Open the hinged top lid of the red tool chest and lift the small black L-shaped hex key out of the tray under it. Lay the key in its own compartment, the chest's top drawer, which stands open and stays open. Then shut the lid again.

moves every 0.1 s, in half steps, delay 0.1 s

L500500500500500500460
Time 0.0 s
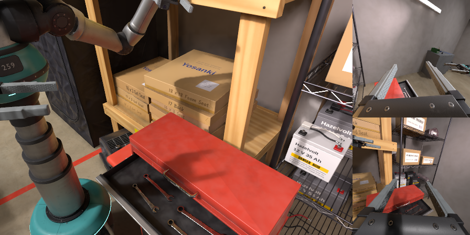C537 R441563344597507523523499403080e349614346 L500538419522507403407473477080e445587488

L501512494502500502460
L500528484505500507460
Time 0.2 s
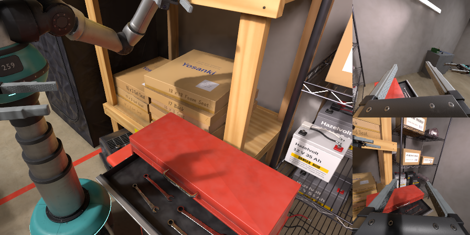C537 R441563344597507523523499403080e349614346 L500538419522507403407473477074e445587488

L499550472511498511460
L500568462515498513465
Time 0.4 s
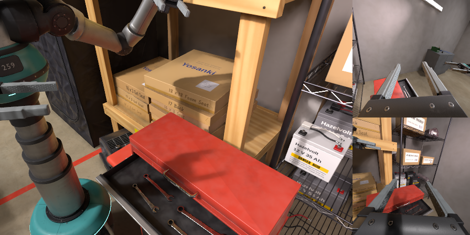C537 R441563344597507523523499403080e349614346 L500542417522510403408470476056e445587488

L498582454519498516500
L495590449521498516500
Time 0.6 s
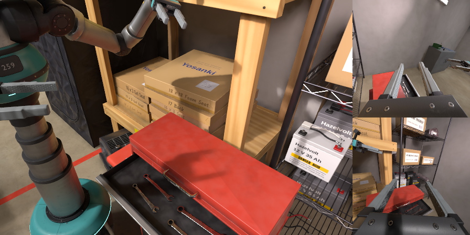C537 R441563344597507523523499403080e349614346 L500550412522517404409467474038e443588489

L493592447523498516500
L489592447525498516500
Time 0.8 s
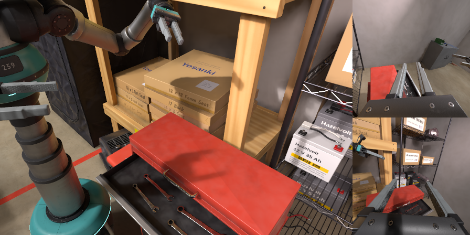C537 R441563344597507523523499403080e349614346 L499560407521527406412464470025e442589489

L485592446525498516500
L479590448525500516500
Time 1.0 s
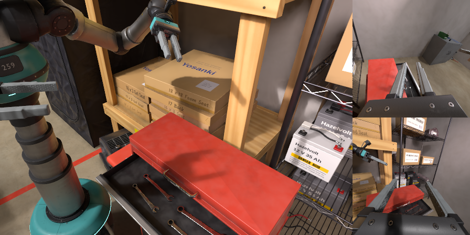C537 R441563344597507523523499403080e349614346 L498570401520537409415461466025e442587490

L475588447527500515500
L469588447529500511500e534454505
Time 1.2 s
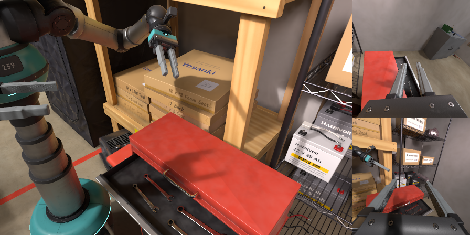C537 R441563344597507523523499403080e349614346 L495580395517546413417459462025e444585491

L463586448531500509500
L458584452533500507500
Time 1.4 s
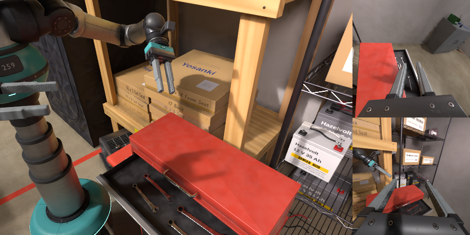C537 R441563344597507523523499403080e349614346 L492590389515557419419461457025e447581491

L462572458530500505500
L469558471526500502500e551446473
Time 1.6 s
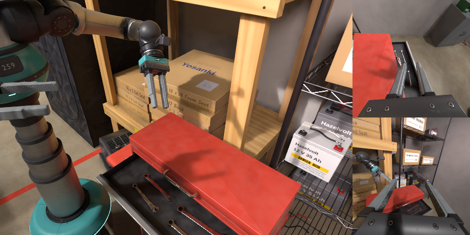C537 R441563344597507523523499403080e349614346 L487599384514567427420465452025e453573490

L474548479522500502500e534498463
L474548479522500502500e519554450
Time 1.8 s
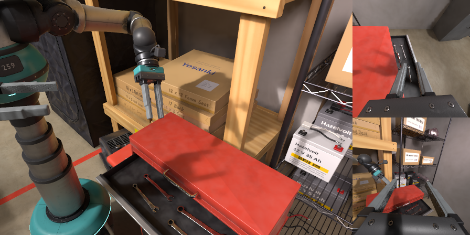C537 R441563344597507523523499403080e349614346 L485605381514574434420469449025e459567487

L466558475528500499500
L462564472534500497500
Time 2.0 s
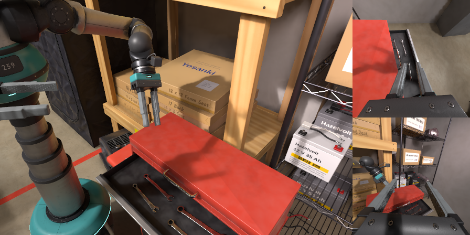C537 R441563344597507523523499403080e349614346 L482611379514579440420473446025e461572482

L464564474535500493500
L466564481535500491500
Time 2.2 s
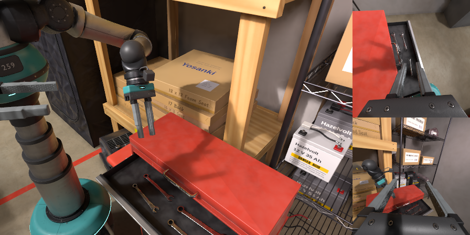C537 R441563344597507523523499403080e349614346 L478618376515586451420482443025e463581473

L469560485535500489500
L475556488533498487500
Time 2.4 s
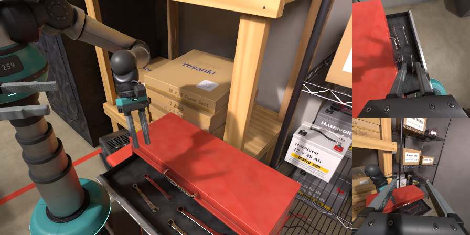C537 R441563344597507523523499403080e349614346 L474625374518591463420492441025e464587464

L481552492532498485500
L484550494532498483500e499518432
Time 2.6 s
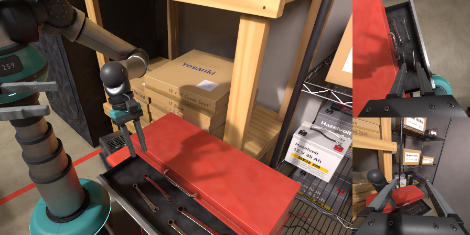C537 R441563344597507523523499403080e349614346 L472631373523594475420504440025e464591455

L488546495532498481500e504506434
L494542495530498481500e504500436
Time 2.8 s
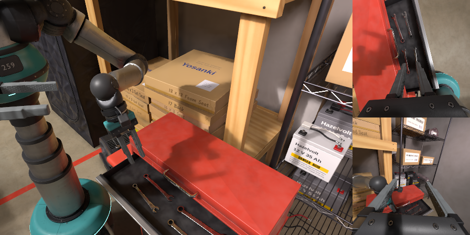C537 R441563344597507523523499403080e349614346 L470636372530594487421517441025e463594447

L500540496526498478500e500500440
L506538497525500474500e498498442
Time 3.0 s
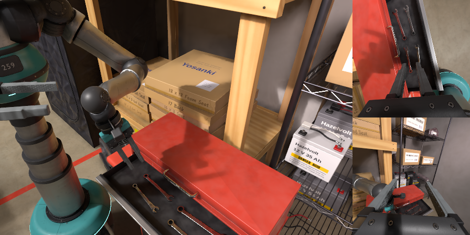C537 R441563344597507523523499403080e349614346 L470641372537593497423529443025e464594440

L512532497525500474500e497494443
L516526496523498474500e497492443
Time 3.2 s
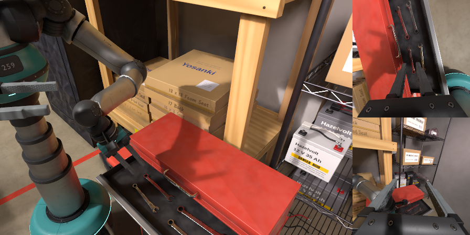C537 R441563344597507523523499403080e349614346 L471645371547588506427542446025e463594433

L521522492519500472500e495490443
L525518490517500469500e491490445
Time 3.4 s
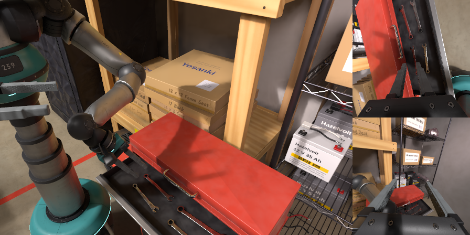C537 R441563344597507523523499403080e349614346 L473648371555582514432554450025e463593427

L527512489517500467500e487490445
L529508487517500467500e485490442
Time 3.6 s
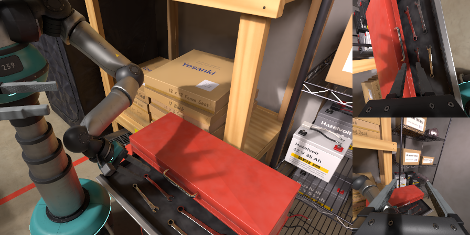C537 R441563344597507523523499403080e349614346 L476649370565574519440565454025e462592421

L532506485515502469500e481490444
L532504485513502469500e479490448
